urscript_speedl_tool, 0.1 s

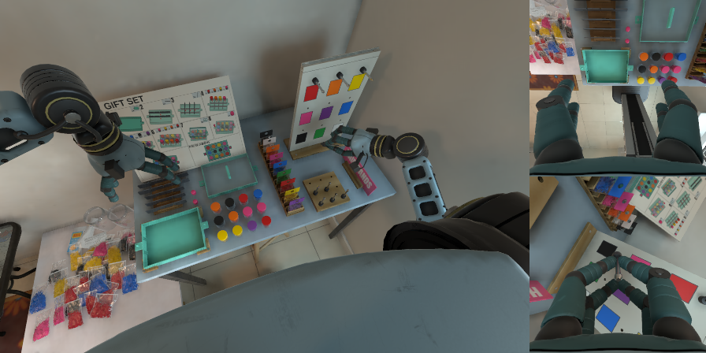R 219 536 444, -64 52 57, -57 -81 10, 0, tips 19 -8 130, 19 7 131, -19 5 130, -19 -4 130. L -264 411 225, 0 100 0, 95 0 32, 112, tips 19 66 131, 19 -66 131, -19 -66 131, -19 66 131. Base. Camera 723, 0 87 50, 100 0 0

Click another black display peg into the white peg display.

speedl(in_tool([-0.029, 0.114, 0.048, -0.66, -1.08, 0.30]), a=5) # right
rq_move(255) # right
set_thumb([0.000, 0.000, 0.000]) # right
set_index([0.000, 0.000, 0.000]) # right
set_middle([0.000, 0.000, 0.000]) # right
set_ring([0.000, 0.000, 0.000]) # right
speedl(in_tool([0.000, 0.000, 0.000, 0.00, 0.00, 0.00]), a=5) # left
rq_move(0) # left
set_thumb([0.000, 0.000, 0.000]) # left
set_index([0.000, 0.000, 0.000]) # left
set_middle([0.000, 0.000, 0.000]) # left
set_ring([0.000, 0.000, 0.000]) # left
set_base([0.000, 0.000, 0.00])
